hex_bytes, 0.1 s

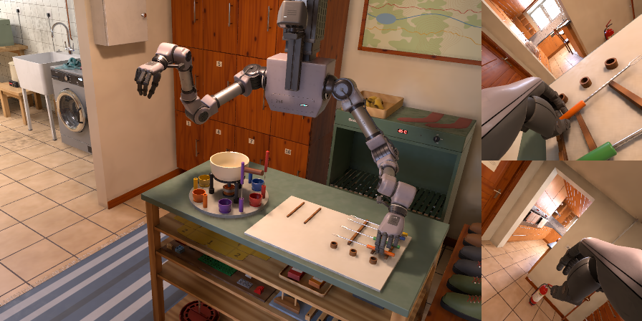R -348 431 1569, -22 89 -40, -30 -45 -84, 30, tips 15 25 125, 22 69 125, 5 70 125, -11 40 66, -27 38 59. L 539 898 1255, -7 99 -11, 57 13 81, 7, tips 15 -36 124, 21 -59 125, 5 -57 125, -11 -40 62, -27 -38 56. Base. Camera 931, 1 41 91, 100 -3 0

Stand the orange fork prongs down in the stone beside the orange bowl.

800800800800800800B058008008008008008008008008008008008008008008008647E176E8627E1867FFF8008008008008008008008008008008008008008007F1800800800
